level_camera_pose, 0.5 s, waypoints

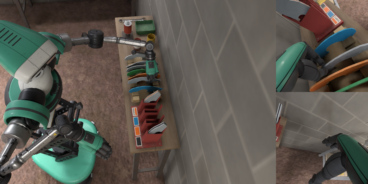R -134 1136 415, 0 100 0, 97 0 -26, 96, tips 15 -12 123, 21 106 124, 4 106 125, -13 107 122, -28 104 102. L 122 1486 1015, 2 100 2, -13 -2 99, 0, tips 15 -36 125, 17 -52 126, 7 -43 74, -10 -40 66, -21 -40 59. Base. Camera 2384, 3 85 52, 100 -4 0
R467784354500600500597500474096t500500500i500500500m500500500r500500500l500500500 L531871504502600502487498599000t500500500i500500500m500500500r500500500l500500500 B500500500

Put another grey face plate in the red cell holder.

L530859502505600502487499599000t501489496i501507497m500500495r500500495l501499496
